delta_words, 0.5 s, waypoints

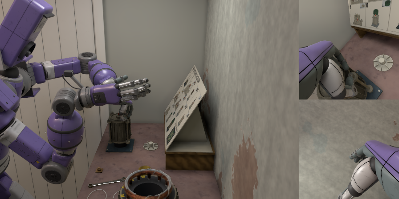R -49 257 861, 79 -18 59, 58 -10 -81, 96, tips 15 -12 123, 21 106 124, 4 106 125, -13 107 122. L -113 580 1276, 1 100 0, -42 1 -91, 9, tips 18 -30 106, 18 -64 108, 7 -43 74, -10 -40 66. Base. Camera 747, 0 35 94, 100 0 0

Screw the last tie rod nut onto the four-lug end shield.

R down 1 tipaway 0t500500500 L down 2 tipaway 0 close 7t500495500i501505500m499500499r500500500 B500500500
